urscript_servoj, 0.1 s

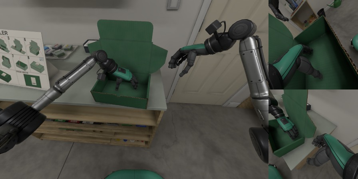R joints 47 36 -11 104 68 -94 16, 526 -188 1017, -18 35 -92, 92 38 -3, 57, tips 15 11 124, 21 83 125, 4 82 125, -13 84 121, -28 86 109. L joints 60 28 -50 84 80 -76 -48, 540 50 878, 5 0 -100, -7 100 0, 92, tips 16 6 125, 21 -105 124, 5 -96 126, -13 -107 122, -30 -105 101. Torso joints 240. Base. Head 0 39. Camera 142 1 1291, 68 1 -73, 1 -100 0
servoj([0.8177, 0.6315, -0.1977, 1.8067, 1.1818, -1.6366, 0.2781]) # right
rq_move(104) # right
set_thumb([0.015, 0.011, 0.124]) # right
set_index([0.021, 0.083, 0.125]) # right
set_middle([0.004, 0.082, 0.125]) # right
set_ring([-0.013, 0.084, 0.121]) # right
set_little([-0.028, 0.086, 0.109]) # right
servoj([1.0532, 0.4936, -0.8639, 1.4631, 1.3887, -1.3309, -0.8335]) # left
rq_move(11) # left
set_thumb([0.016, 0.006, 0.125]) # left
set_index([0.021, -0.105, 0.124]) # left
set_middle([0.005, -0.096, 0.126]) # left
set_ring([-0.013, -0.107, 0.122]) # left
set_little([-0.030, -0.105, 0.101]) # left
set_torso([0.240])
set_base([0.000, 0.000, 0.0000])
set_head([0.0076, 0.6859])

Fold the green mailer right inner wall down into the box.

servoj([0.8163, 0.6316, -0.1976, 1.8051, 1.1817, -1.6352, 0.2763]) # right
rq_move(103) # right
servoj([1.0444, 0.4770, -0.8933, 1.5321, 1.3288, -1.2960, -0.8223]) # left
rq_move(2) # left
set_thumb([0.015, 0.011, 0.123]) # left
set_index([0.021, -0.107, 0.124]) # left
set_middle([0.005, -0.095, 0.127]) # left
set_ring([-0.013, -0.106, 0.122]) # left
set_little([-0.028, -0.104, 0.103]) # left
set_base([0.000, 0.000, 0.0003])
